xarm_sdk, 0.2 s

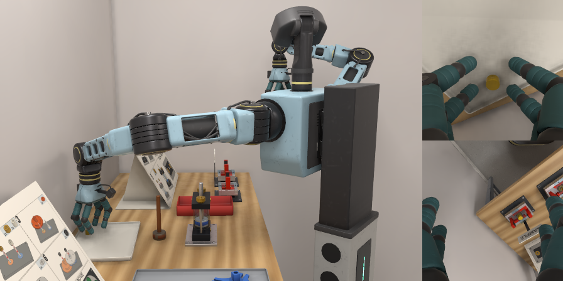R 331 -339 343, 0 0 -100, 0 100 0, 112, tips 19 -66 131, 19 66 131, -19 66 131, -19 -66 131. L 475 465 34, 0 0 -100, -16 99 0, 33, tips 18 25 131, 19 -25 131, -19 -25 131, -19 25 131. Base. Camera -569 1173 522, 63 -76 -19, -77 -64 -1
right.set_servo_cartesian([331.2, -339.1, 343.1, 180.0, -0.1, -180.0])
right.set_gripper_position(850)
right.move_thumb(18.6, -65.8, 131.2)
right.move_index(18.6, 65.7, 131.2)
right.move_middle(-18.6, 65.7, 131.2)
right.move_ring(-18.6, -65.7, 131.2)
left.set_servo_cartesian([474.9, 464.9, 33.7, 180.0, -0.1, -170.6])
left.set_gripper_position(254)
left.move_thumb(18.2, 24.7, 130.5)
left.move_index(18.6, -24.9, 131.0)
left.move_middle(-18.6, -25.0, 130.8)
left.move_ring(-18.6, 25.0, 130.6)
base.move(0.0, 0.0, 0.0)

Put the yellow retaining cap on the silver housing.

right.set_servo_cartesian([331.4, -339.0, 343.0, 179.9, -0.1, -180.0])
left.set_servo_cartesian([474.8, 464.2, 20.5, 180.0, -0.1, -170.6])
left.set_gripper_position(168)
left.move_thumb(18.7, 23.3, 130.1)
left.move_index(18.6, -19.9, 130.0)
left.move_middle(-18.6, -19.2, 129.8)
left.move_ring(-18.6, 20.5, 129.6)
